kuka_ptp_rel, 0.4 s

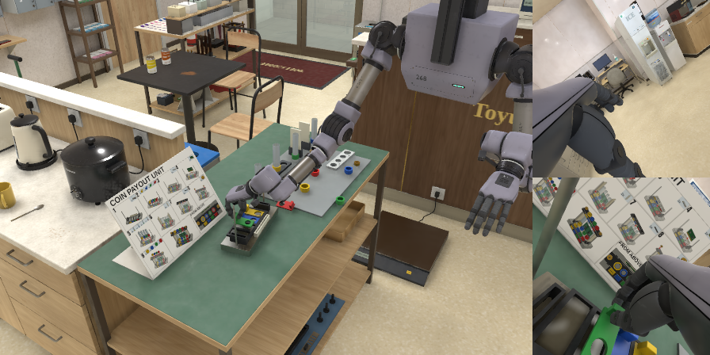R joints 29 10 39 -38 -60 81, 556 -485 79, -5 -13 -99, 35 -93 10, 4, tips 15 38 124, 21 57 125, 5 57 126, -12 43 56, -28 40 51. L joints 0 12 138 7 -80 11, 470 294 367, 34 -3 -94, -94 -3 -33, 96, tips 15 12 123, 26 -105 124, 5 -106 125, -16 -106 122, -40 -102 103. Torso joints 669. Base. Camera 1531 510 1116, -64 -55 -53, -64 77 -3

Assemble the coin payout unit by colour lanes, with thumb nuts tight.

R: PTP_REL {A1 1.11, A2 0.01, A3 -2.75, A4 -0.18, A5 1.10, A6 1.62}
R: GRIP(0.0)
